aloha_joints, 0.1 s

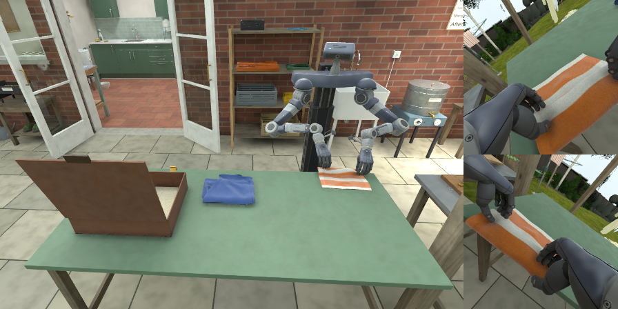R joints 57 46 -98 116 19 -69 54, 454 -88 848, 7 16 -99, 99 14 10, 29, tips 15 25 124, 21 69 126, 4 69 125, -13 70 121, -28 72 109. L joints 48 58 -96 103 28 -59 57, 513 88 843, 7 -15 -99, -98 17 -9, 27, tips 15 -26 124, 21 -67 126, 4 -68 125, -12 -68 122, -27 -69 110. Torso joints 549. Base. Camera 1811 -606 1744, -85 -5 -52, -5 100 -2
[0.829, 1.010, -1.667, 1.801, 0.496, -1.036, 0.993, 0.28, 0.015, -0.026, 0.124, 0.021, -0.067, 0.126, 0.004, -0.068, 0.125, -0.012, -0.068, 0.122, -0.027, -0.069, 0.110, 0.995, 0.800, -1.711, 2.021, 0.327, -1.200, 0.938, 0.31, 0.015, 0.025, 0.124, 0.021, 0.069, 0.126, 0.004, 0.069, 0.125, -0.013, 0.070, 0.121, -0.028, 0.072, 0.109, 0.549, 0.000, 0.000, 0.000]

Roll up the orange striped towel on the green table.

[0.861, 1.003, -1.668, 1.886, 0.443, -1.075, 1.016, 0.28, 0.015, -0.026, 0.124, 0.021, -0.067, 0.126, 0.004, -0.068, 0.125, -0.012, -0.068, 0.122, -0.027, -0.070, 0.110, 1.013, 0.793, -1.734, 2.001, 0.337, -1.177, 0.920, 0.36, 0.015, 0.022, 0.124, 0.021, 0.071, 0.126, 0.004, 0.071, 0.125, -0.013, 0.071, 0.121, -0.028, 0.074, 0.109, 0.549, 0.000, 0.000, 0.000]
